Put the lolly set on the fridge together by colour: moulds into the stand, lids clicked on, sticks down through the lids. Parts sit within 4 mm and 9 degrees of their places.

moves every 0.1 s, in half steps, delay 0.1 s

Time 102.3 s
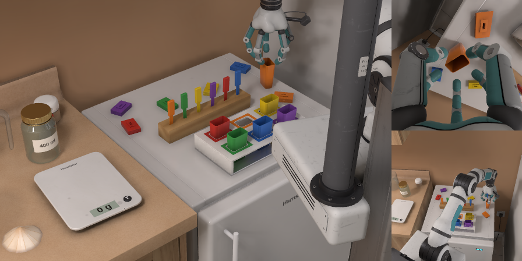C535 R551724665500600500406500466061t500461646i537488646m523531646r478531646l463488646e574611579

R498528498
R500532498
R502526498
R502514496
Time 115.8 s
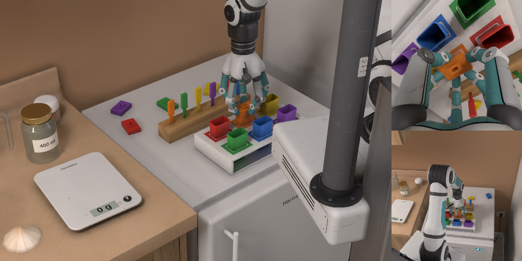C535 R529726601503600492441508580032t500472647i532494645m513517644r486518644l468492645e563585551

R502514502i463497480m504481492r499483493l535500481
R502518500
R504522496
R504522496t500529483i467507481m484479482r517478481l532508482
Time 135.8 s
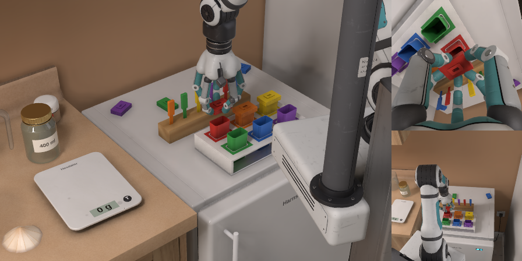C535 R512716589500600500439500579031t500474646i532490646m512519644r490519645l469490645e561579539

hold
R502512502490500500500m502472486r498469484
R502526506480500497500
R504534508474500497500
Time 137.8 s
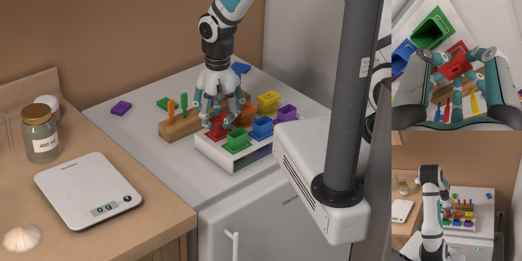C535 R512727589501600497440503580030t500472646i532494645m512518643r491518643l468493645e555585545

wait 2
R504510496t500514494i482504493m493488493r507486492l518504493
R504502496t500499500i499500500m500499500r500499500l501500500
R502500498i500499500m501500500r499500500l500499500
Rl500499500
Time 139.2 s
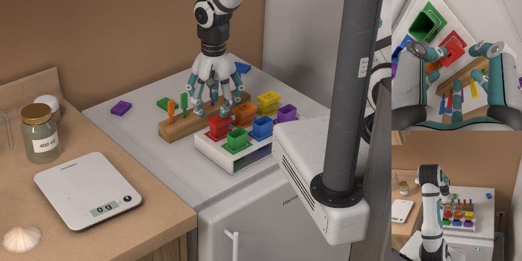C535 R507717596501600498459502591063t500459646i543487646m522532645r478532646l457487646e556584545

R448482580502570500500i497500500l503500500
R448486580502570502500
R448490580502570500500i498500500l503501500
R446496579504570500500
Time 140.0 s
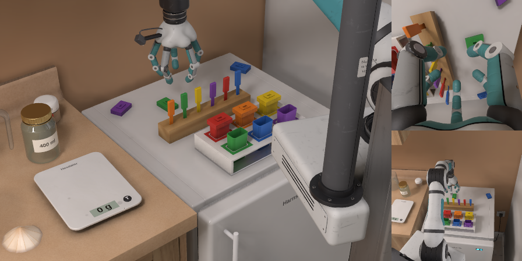C535 R484718631500600499557501582065t500459646i540487646m524533646r476533646l461487647e543613564

R474590541504536502500
R485586521502520502500
R496566508502508502500
R500542500
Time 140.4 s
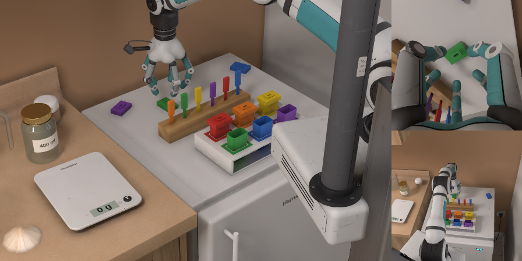C535 R478736639500600499575500566065t500459646i539487646m524533646r476533646l461487647e539631569

R502518498
hold
hold
hold
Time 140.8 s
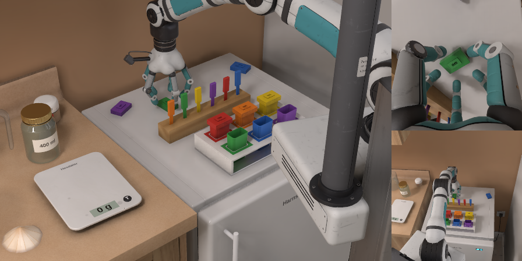C535 R478740639500600500575500566065t500459646i539487646m524533646r476533646l461487647e538632569

R502504496
R502510492
R502518492500498500500
R502520494
R504518496
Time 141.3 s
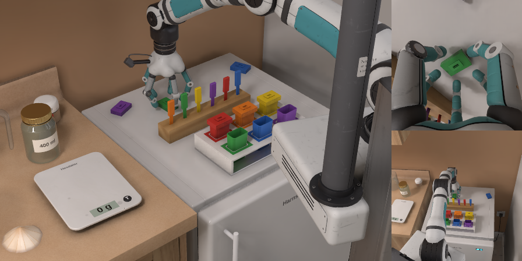C535 R478743638500600500575500567065t500459646i539487646m524533646r476533646l461487647e538634570

R502512498
hold
hold
hold
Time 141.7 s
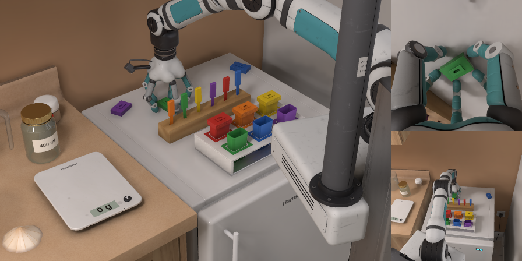C535 R478746638500600500574500567065t500459646i539487646m524533646r476533646l461488647e538635570

Rt500501500m500499500r501499500l502500500
Rt500504500i496501500m498497500r503496500l505501500
hold
Rt500504500m497497500r503496500l505502500
Rt500504500i496501500m497497500r503496500l505502500
Rt500504500m498497500r503496500l505502500
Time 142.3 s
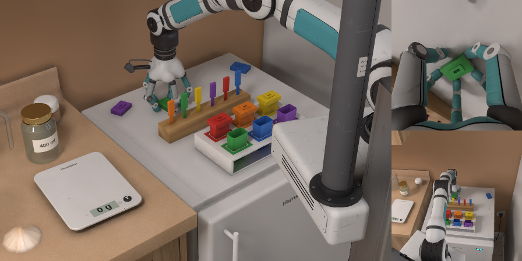C535 R478746638500600500574500567056t500463646i536488646m521530646r479528646l466489647e538635570

Rt500504500i496501500m498497500r503496500l502501500
Rt500504500i501500500m498497500r503496500l500500499
Rt500504501m498497501r499500500
Rt500504501m498497501r499501500
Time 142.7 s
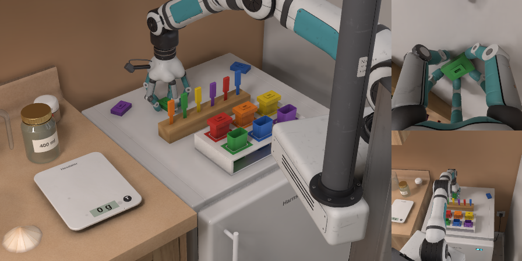C535 R478746638500600500574500567047t500468646i536488647m519526646r482525647l467489647e538635570

Rt500505500m497496500
Rt500506500m497495500l499500501
Rt500506500m496495500
Rt500501499i499500500m499498499r501498499l501500500
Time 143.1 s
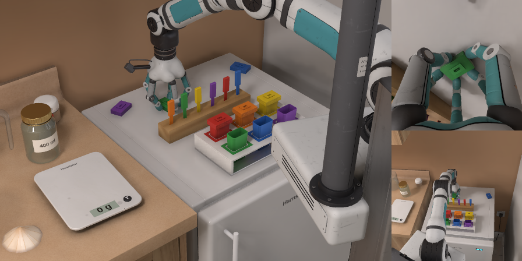C535 R478746638500600500574500567042t500474647i536488647m517523647r481526647l466489647e538635570

Rt500510495i486505495m491487492r510487494l515504494
Rt500519489i472509487m483476483r517476485l528509486
Rt500526484i466511481m479470476r520472479l534511480
R504490498m482472478r517474481
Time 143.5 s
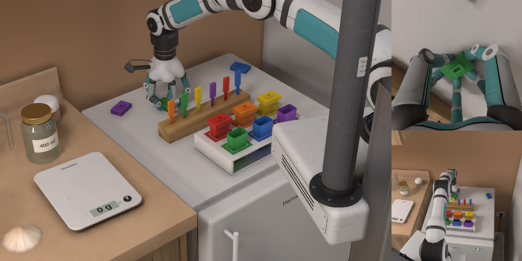C535 R478746638500600500574500567034t500475646i533490645m513521645r485522645l469490646e538635570

R504474498i468509482m484472479r514476484
R506434494500496500500i468508482m493472483r504476488
R511398487500492500500m494471483r502476488l534510480
R521380471500482500500i467507482m495470483r502475488
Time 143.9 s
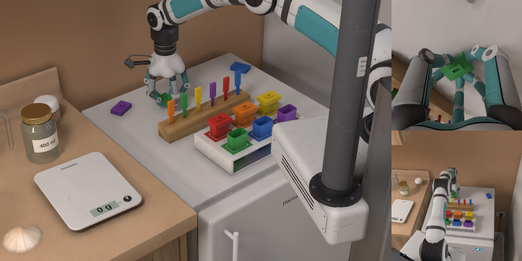C535 R479737638500600500573500568030t500476646i532491645m507521644r493521643l469490646e539625568

R536384452500470500500
R549402430500454500500m497470483r501474488l534511480
R562426413498442498500
R571454401498432498500m498469483r499474487l534512479
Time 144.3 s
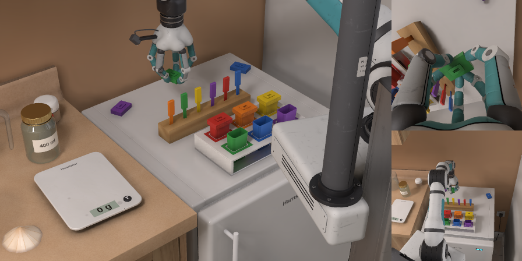C535 R487715626499600501553500585030t500475646i532490645m508521644r492521643l469490646e548599557

R575476398498428498500
R577494394498426498500i467509481m499469483r498473487
R577504392500426500500t500526484m500469483r497473487
R577508392500426500500
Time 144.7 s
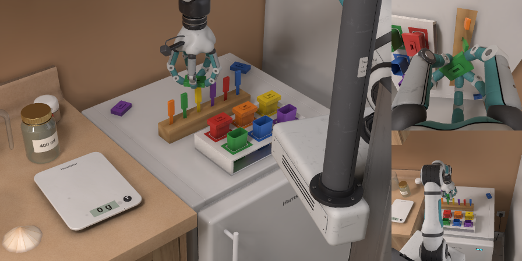C535 R502711604500600500502500600030t500474646i532490645m509520644r490520643l469494645e558583543

R575510394498428498500m501470484r498475488l534504480
R569512403498434498500m501471485r499476488l534502481
R560514417498442500500
R545514440498458500500t500528483i467511481m501471485r499476488l534502481
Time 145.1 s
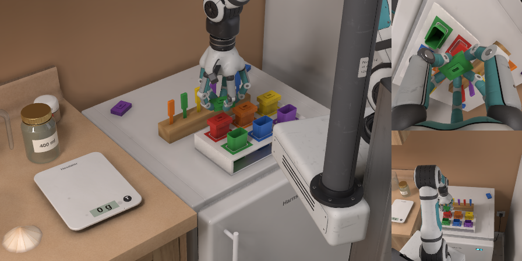C535 R517713583500600500453499588031t500473646i532489645m510519644r487519644l469495645e566574533

R528514463500476500500
R513508483500490498500i466511480m501471485r499477489l534502481
hold
hold
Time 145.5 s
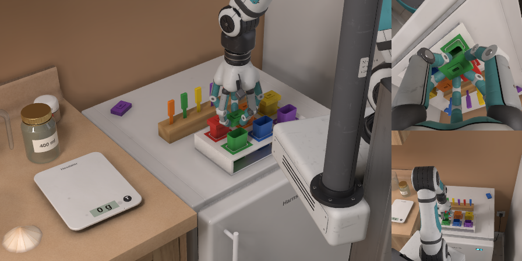C535 R522716576500600500439500579032t500473646i533490645m511519645r486519644l469493645e567573531

Ri466510480m501471485r500478489l535502480
R504500500498500500500
R504512502490498500500
R504524504480498497500
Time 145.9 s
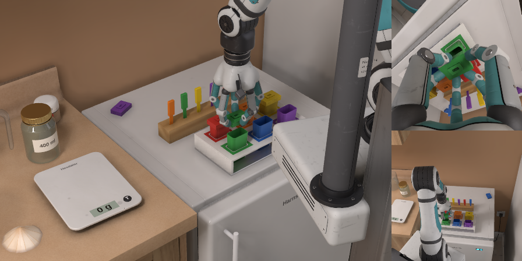C535 R522716576500600499439501579032t500473646i533490645m512519645r486518644l469492645e566574533

R504532506476498495500t500529482i466509480m501472485r500479490l535502480
R504530508478498495500
R504522504486500497500
R504512498
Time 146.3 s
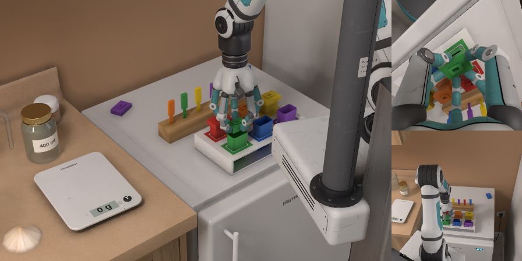C535 R523723577504598483438516577032t500473646i533490645m512519645r485518644l469491645e561580542

R502504490
R501500486504500500500i465508480m500472486r500480491l535502480
R501502488514500501500
R502504490524500503500
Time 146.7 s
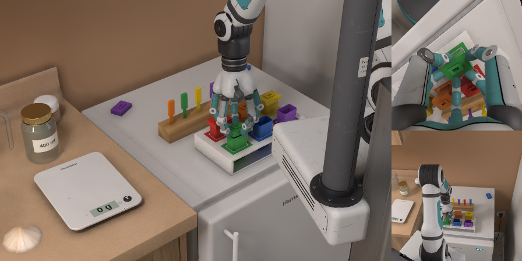C535 R522724576504599484439515578032t500473646i533490645m512519645r485518644l469490645e561580540

R502504496522500503500i465507480m500473486r499480491
R502506500514500503500
R504512502
R504516502502500500500
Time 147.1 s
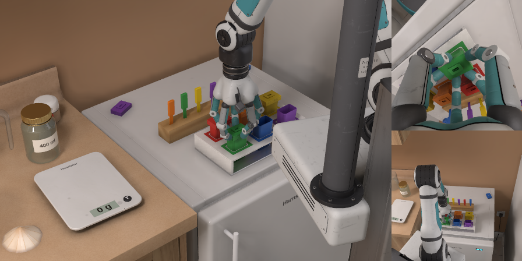C535 R522726575502600497439504579032t500473646i532490645m512519645r485518644l469490645e561578538

R504518500i464506479m501474488r499481492
R502522498
R502522498t500527484i468510482m483475479r517478482l533512481
R504522500
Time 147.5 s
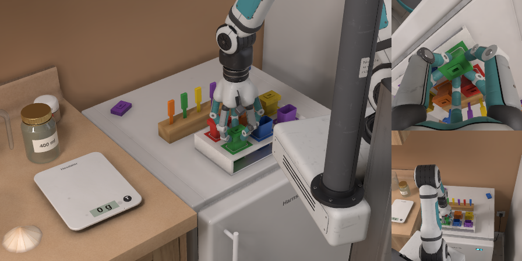C535 R522727576502600498439503579032t500473646i532490645m511518644r486518644l469489645e560579538

hold
hold
R502510500t500520490i475507489m490480487r511482488l526507488
R502502500t500507497i491502497m497492497r504493497l510503497
R502500502t500499500i500500501m501500500r499500500l501500500
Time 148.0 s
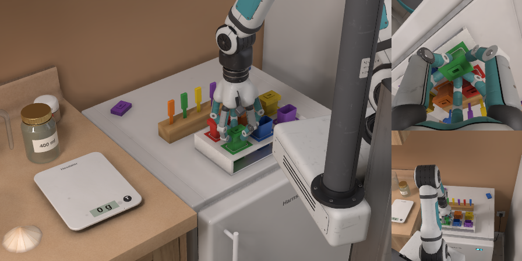C535 R523727575503600497439504579031t500474646i532491645m508520643r489520643l469491645e560579538

Rl500499500
R504500500t500499500i500500499r500500499
R504496498i500500499m500500499r500500499l500500499
R502484500t500498499i502499499m501502499r498502500l498500499
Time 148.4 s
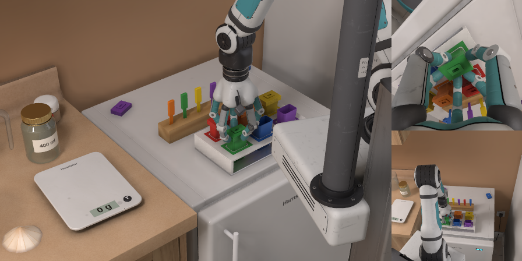C535 R523727576503600498439504579035t500471646i535491645m509521644r488521643l467490646e561579538

R498466502t500491500i506497500m508508501r493508501l493498500
R481440513500496502500t500486500i510496501m513512502r490511502l489496501
R458422530502492502500t500491501i508496502m511509503r492509503l492496502
R429434551502488502500i504498501m507505502r495506502l497498501
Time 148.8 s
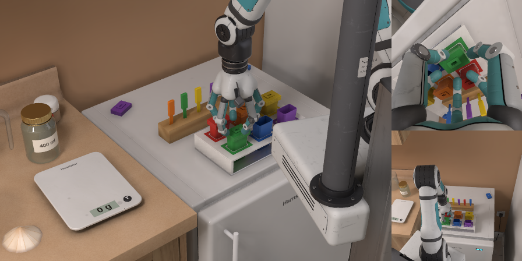C535 R519718578502600498437503578057t500460646i542487645m518530645r480529645l459488646e564575534

R411460564502484502500i500499500r497503501l501500500
R400484571502484502500i498500500m502501500l502501500
R398496571502484504500l503501500
R400504571504484504500i498501500
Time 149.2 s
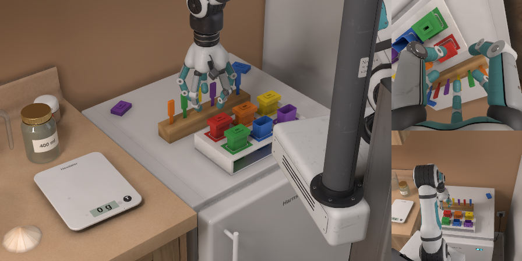C535 R500710592501600499429501570065t500459647i543486646m523533646r476533646l458487646e555583541

R400508571504482504500i497501500l502500500
R400512569504482504500
R400518569504484504500
R405526567504484504500
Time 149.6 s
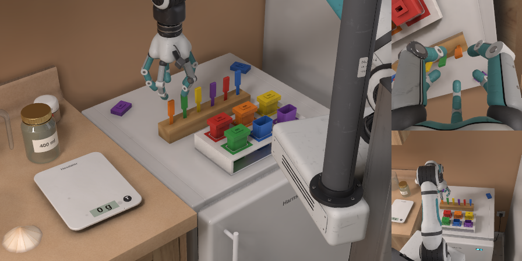C535 R478713607499600501420498561065t500459647i540487646m524533646r476533646l461487646e542599550

R411534564504484504500
R423544556504488504500
R434550547504490504500
R444556539504490504500
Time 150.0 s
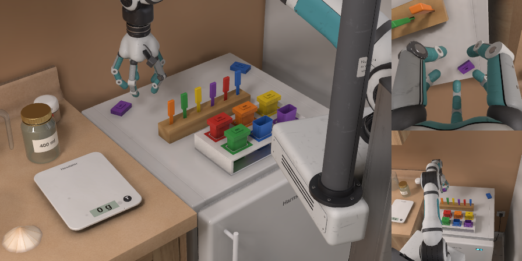C535 R459721621497600502415496552065t500459647i540487646m524533646r476533646l461487646e532622558

R456568530504492504500
R471574521
R488560509502498502500
R498538502
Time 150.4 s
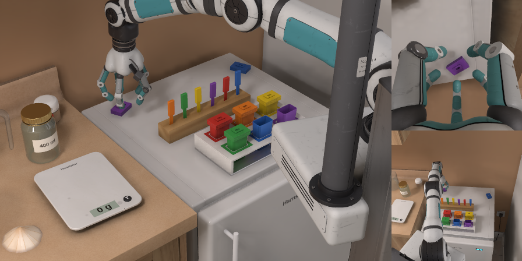C535 R450736627496600503412495548065t500459647i540487646m524533646r476533646l461487646e527643561

R502514498
R502502498
hold
hold
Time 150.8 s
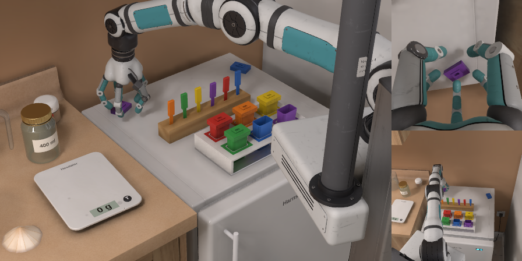C535 R450739627495600504412494548065t500459647i540487646m524533646r476533646l461487646e527645561

R504506494498498498500
R504514490498498496500
R504516490
R504508494498500498500
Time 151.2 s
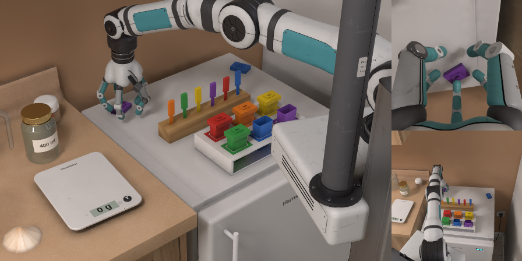C535 R450742626497600503412496547065t500459647i540487646m524533646r476533646l461487646e527648561

R508502494
R515500489
R525500479r499500501
R531500474498500498500
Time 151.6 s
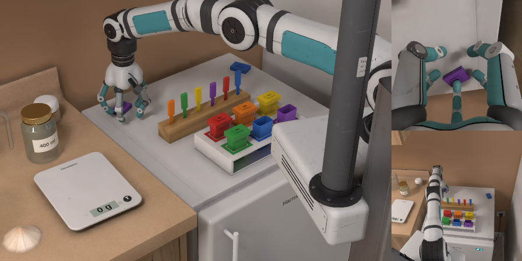C535 R451743624497600502412497547066t500459647i540487646m524533646r476534646l461487646e527643561

R533498472496500496500
R531500472r500498500
R527500477r500497500
R521498483496500498500
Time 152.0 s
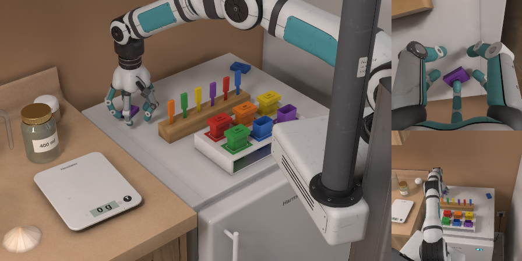C535 R457742619499600501412498547067t500459647i540487646m524533646r476535647l461487646e528632559

R510486494
R502476506r500497500
R489480527r501500500
R480494543
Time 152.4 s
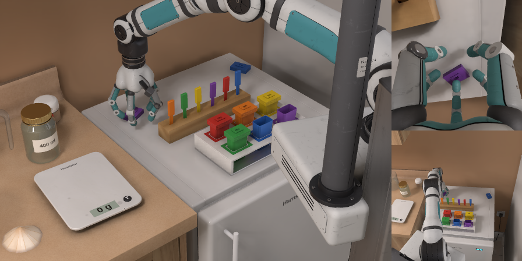C535 R458739619500600500412500547065t500459647i540487646m524533646r476532647l461487646e529633560

R482504541r500501500
R489502527
R497498512502500500500
hold
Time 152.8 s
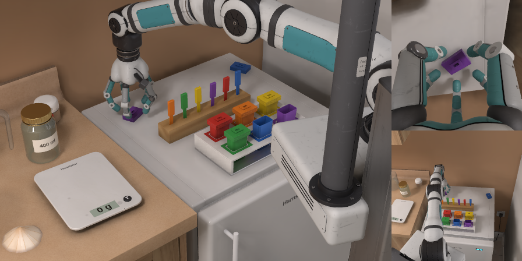C535 R455740627500600499412500547065t500459647i540487646m524533646r476533647l461487646e528647563

hold
hold
R504510498
R504522498
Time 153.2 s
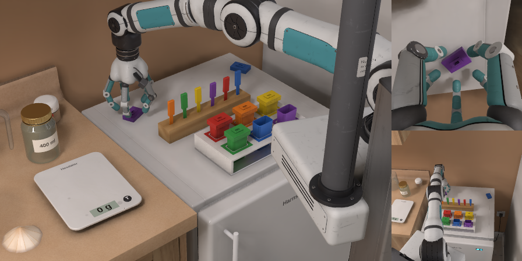C535 R455740627500600500412500547065t500459647i540487646m524533646r476533647l461487646e528647563

R504526498
R504520498
R504510498
R504502496
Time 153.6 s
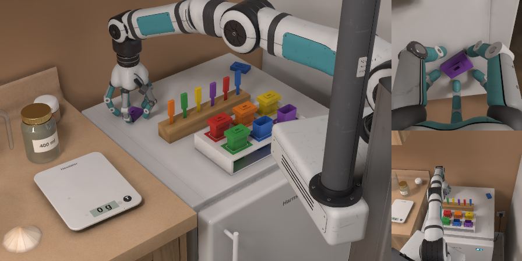C535 R455746627500600500412500547065t500459647i540487646m524533646r476533647l461487646e528651563

hold
hold
Rt500502500m500499500r501499500l501501500
Rt500505500i496501500m498497500r503496500l504502500
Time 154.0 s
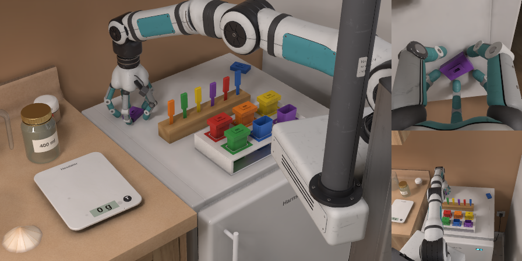C535 R455746627500600500412500547065t500460647i540487646m524533646r476533647l461487646e528651563

Rt500505500
Rt500505500m498497500r503496500l504501500
Rt500505500i496501500m498497500r503496500l504501500
Rt500505500m498497500r503496500l504501500
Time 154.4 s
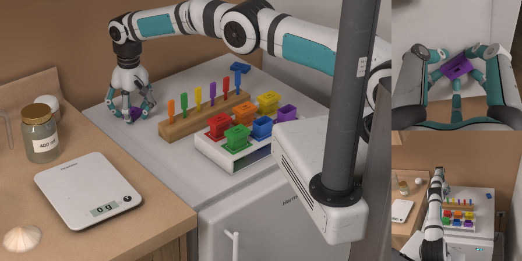C535 R455746627500600500412500547054t500466647i535488646m521529646r479528647l465489646e528651563

Rt500505500i497501500m498497500r503496500l504501500
Rt500505500i501500500m498497500r503496500l500499500
Rt500505500m498497500r503496500l499500500
Rt500505500m498497500r503496500l499500500
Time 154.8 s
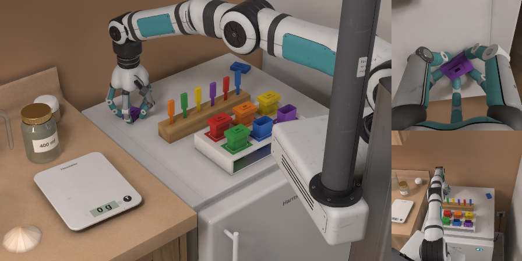C535 R455746627500600500412500547043t500473647i536489646m519526646r482524647l466489647e528651563

Rt500505500m498497501r504496500
Rt500500499m498497501r500500499
Rt500499499m497496500r500500499
Rt500506497i494502498m496494497r505492496l507502498
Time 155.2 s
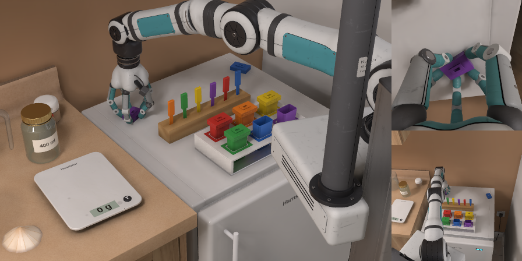C535 R455746627500600500412500547040t500473647i536489646m517523647r483523647l466489647e528651563

Rt500518492i480506492m488484490r514481489l521506491
Rt500526486i469510484m482475481r520472480l532510482
Rt500528484i466510481m481473479r520471477l534510480
R502488498i467509482m483474480r517471478l533509481
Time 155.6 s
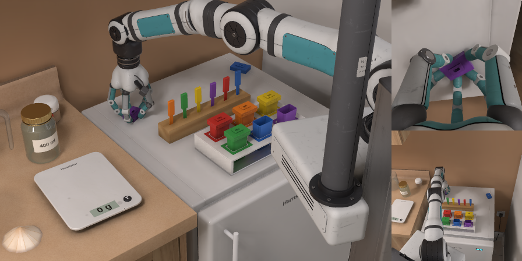C535 R455746627500600500412500547030t500475646i533490645m509521643r492521644l470491645e528651563

R504476498m492475485r509471482
R514440495m495474485r505471483l533508481
R526408491500502500500i466509482m496474486r505470483
R545400488500506500500i466509481m497473486r504470483
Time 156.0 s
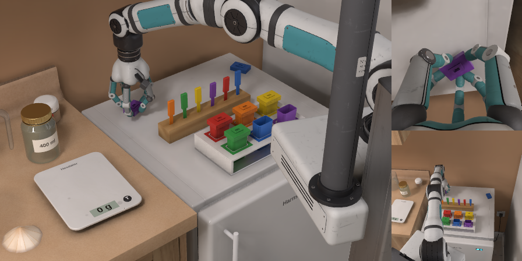C535 R457735627500600500412500547029t500475646i533490645m508520643r494520644l470491645e529637562

R563416483500508500500
R579428480500510500500m498473486r502469483
R593438475498512500500
R608450471498512500500i466510481m499473486r501469483l534508480
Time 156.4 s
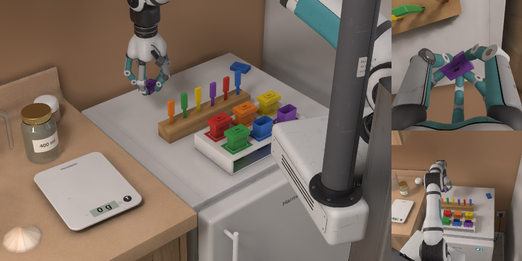C535 R473719623499600500416499554029t500475646i533490645m509520644r493520644l470491645e539610558

R616462470500514498500
R622472468500514498500i466510480m501473486r500468483
R622480466498514498500r499468483
R624486468498514500500m502473487r498468483
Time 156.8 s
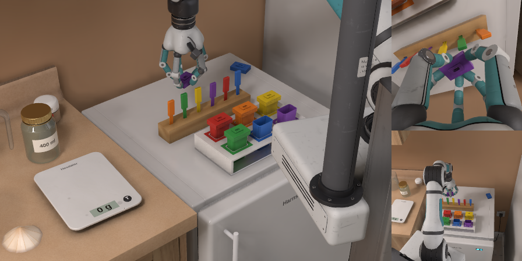C535 R498713616499600500421499562030t500474647i533490645m509520644r492519644l470490645e553591552

R624490468498516500500
R624492468500516498500t500529483i466511480m504473488r498468484l534510479
R624494468500514498500
R624496468500514498500m504472487r497468483
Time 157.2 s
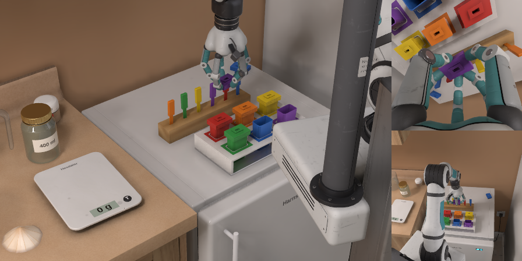C535 R524711609499600500429499570031t500474647i533490645m511520645r490519645l470490645e567580546

R624500468498514498500
R618504470498514500500
R603508473500514500500
R581514478500510498500i465510479r501468482
